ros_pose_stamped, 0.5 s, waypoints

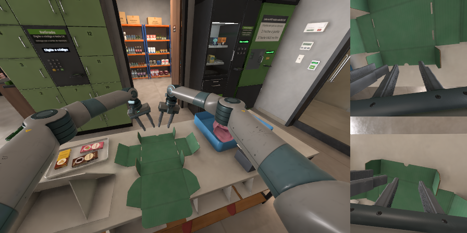R 786 -48 116, -2 29 -96, 4 -96 -29, 55. L 782 54 119, 2 -29 -96, -4 96 -29, 55. Base. Camera 146 -15 624, 81 -14 -56, -17 -99 0
right_pose: {position: {x: 0.7862, y: -0.0479, z: 0.1164}, orientation: {x: -0.989, y: -0.021, z: 0.006, w: 0.148}}
right_gripper: {position: 0.0553}
left_pose: {position: {x: 0.7819, y: 0.0537, z: 0.1187}, orientation: {x: -0.021, y: 0.989, z: -0.147, w: 0.006}}
left_gripper: {position: 0.0552}
base: {forward: 0.0000, left: 0.0000, turn_left: 0.000}

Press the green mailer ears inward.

right_pose: {position: {x: 0.7422, y: -0.0877, z: 0.1091}, orientation: {x: -0.996, y: -0.022, z: 0.003, w: 0.085}}
right_gripper: {position: 0.0891}
left_pose: {position: {x: 0.7822, y: 0.0695, z: 0.1177}, orientation: {x: -0.170, y: 0.978, z: -0.124, w: 0.003}}
left_gripper: {position: 0.0729}
base: {forward: 0.0001, left: 0.0000, turn_left: 0.000}
